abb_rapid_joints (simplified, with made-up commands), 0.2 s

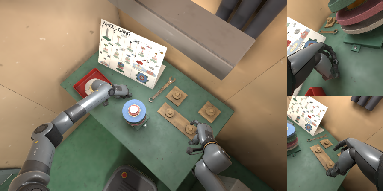R joints 49 65 -69 117 44 -45 64, 564 -98 228, -7 23 -97, 96 28 -1, 48, tips 17 2 124, 27 90 125, 6 44 75, -13 40 67. L joints 25 45 -35 64 82 -42 -48, 592 345 1, -1 1 -100, -74 67 1, 8, tips 18 -29 108, 25 -62 109, 6 -44 75, -13 -40 67. Torso joints 811. Base. Camera 351 18 1076, 28 20 -94, 53 -85 -2
T_ROB_R: MoveAbsJ [49.4,65.3,-68.8,117.4,44.3,-44.9,64.4], v10, fine, tool0;
T_ROB_R: g_MoveTo 48.0;
T_ROB_R: Set_thumb [16.8,2.3,123.8];
T_ROB_R: Set_index [27.5,89.8,124.9];
T_ROB_R: Set_middle [5.6,43.8,74.9];
T_ROB_R: Set_ring [-13.1,40.4,67.2];
T_ROB_L: MoveAbsJ [24.7,44.7,-35.3,64.1,82.3,-42.2,-47.7], v10, fine, tool0;
T_ROB_L: g_MoveTo 8.0;
T_ROB_L: Set_thumb [17.5,-28.6,107.5];
T_ROB_L: Set_index [25.4,-62.4,109.1];
T_ROB_L: Set_middle [5.6,-43.8,75.0];
T_ROB_L: Set_ring [-13.1,-40.1,67.0];
Set_torso [811.0];
Set_base [0.0,0.0,0.0];

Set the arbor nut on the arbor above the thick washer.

T_ROB_R: MoveAbsJ [49.4,65.4,-68.8,117.5,44.3,-44.9,64.5], v10, fine, tool0;
T_ROB_R: g_MoveTo 48.4;
T_ROB_R: Set_thumb [17.0,2.3,123.9];
T_ROB_R: Set_index [27.4,89.5,124.5];
T_ROB_R: Set_middle [5.6,43.9,74.3];
T_ROB_R: Set_ring [-13.1,39.6,66.7];
T_ROB_L: MoveAbsJ [24.7,44.7,-35.3,64.3,82.2,-42.1,-47.5], v10, fine, tool0;
T_ROB_L: g_MoveTo 6.5;
T_ROB_L: Set_thumb [17.5,-29.6,107.4];
T_ROB_L: Set_index [25.6,-60.8,108.9];
T_ROB_L: Set_middle [5.6,-44.0,74.3];
T_ROB_L: Set_ring [-13.2,-39.8,66.7];
